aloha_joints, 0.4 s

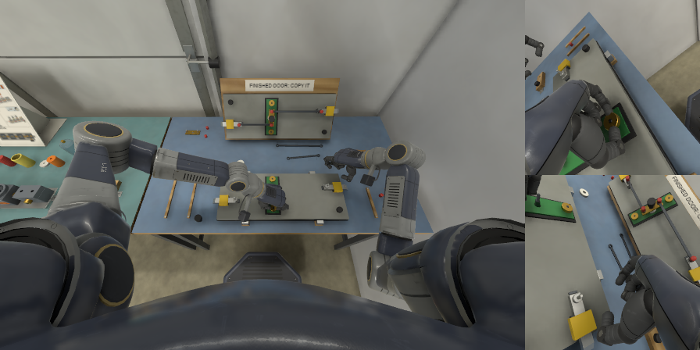R joints 69 23 -51 98 50 -90 -51, 442 -278 109, 0 0 -100, 71 70 0, 27, tips 16 18 107, 16 76 107, 7 44 74, -10 40 66, -21 39 59. L joints 23 72 -123 97 76 -25 -16, 326 -41 43, 0 0 -100, 5 100 0, 7, tips 18 -31 106, 19 -64 107, 6 -43 65, -10 -41 58, -21 -41 52. Torso joints 697. Base. Head 0 60. Camera 101 -2 692, 50 0 -87, 0 -100 0
[0.410, 1.264, -2.147, 1.693, 1.331, -0.437, -0.286, 0.08, 0.018, -0.031, 0.106, 0.019, -0.064, 0.107, 0.006, -0.043, 0.065, -0.010, -0.041, 0.058, -0.021, -0.041, 0.052, 1.205, 0.403, -0.897, 1.719, 0.864, -1.569, -0.896, 0.29, 0.016, 0.018, 0.107, 0.016, 0.076, 0.107, 0.007, 0.044, 0.074, -0.010, 0.040, 0.066, -0.021, 0.039, 0.059, 0.697, 0.000, 0.000, 0.000, 0.001, 1.049]

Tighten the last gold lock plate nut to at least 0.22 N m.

[0.326, 1.191, -1.972, 1.464, 1.873, -0.826, -1.243, 0.00, 0.019, -0.044, 0.099, 0.021, -0.048, 0.100, 0.006, -0.045, 0.062, -0.010, -0.043, 0.055, -0.022, -0.042, 0.050, 1.204, 0.404, -0.896, 1.717, 0.865, -1.568, -0.896, 0.28, 0.015, 0.017, 0.106, 0.016, 0.076, 0.107, 0.007, 0.044, 0.074, -0.010, 0.040, 0.066, -0.021, 0.039, 0.059, 0.698, 0.000, 0.000, 0.000, 0.002, 1.047]
